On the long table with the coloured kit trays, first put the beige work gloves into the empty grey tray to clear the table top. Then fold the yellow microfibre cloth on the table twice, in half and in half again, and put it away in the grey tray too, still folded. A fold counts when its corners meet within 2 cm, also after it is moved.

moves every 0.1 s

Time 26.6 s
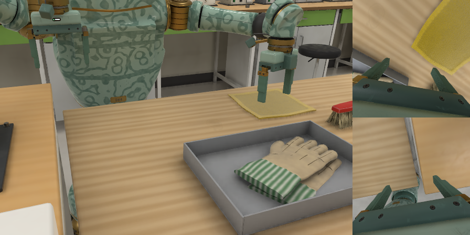C525 R429560457499600500407500464110e357506455 L570586465500600494576504565110e578549539

L495503522505526499500
L496502518504521500500
L497502513503516500500
L498501510502511500500
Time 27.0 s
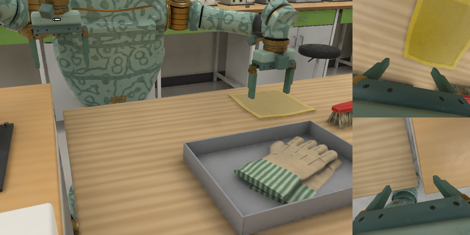C525 R429560457499600500407499464110e357506455 L568587474500600499594500535110e579549544

L499500505501505500500
hold
hold
L500508501500500500460
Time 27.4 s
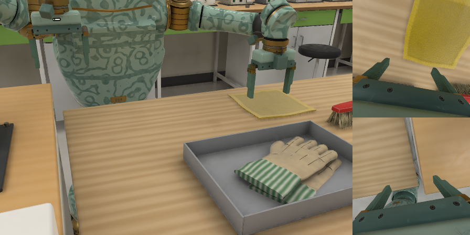C525 R429560457499600500407499464110e357506455 L568588474500600500595500533110e579549544

L500517501500500499460
L500525501500500499460
L500528501500500500465
L500526501
